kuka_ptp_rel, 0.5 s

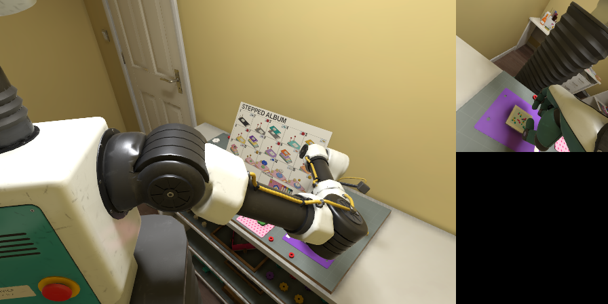R joints 1 52 80 78 -113 -135, 248 -499 864, -1 0 -100, -65 76 0, 10, tips 18 29 106, 18 64 107, 6 43 74, -10 40 66, -22 39 60. Torso joints 440. Base. Camera -304 -260 1558, 83 -1 -56, -6 -99 -8

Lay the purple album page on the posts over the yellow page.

PTP_REL {A1 0.42, A2 -0.64, A3 -0.72, A4 -0.92, A5 -0.10, A6 -0.53}
GRIP(24.3)
SET_thumb({thumb_x -1.9, thumb_y -12.5, thumb_z 2.5})
SET_index({index_x -2.0, index_y 13.1, index_z 2.6})
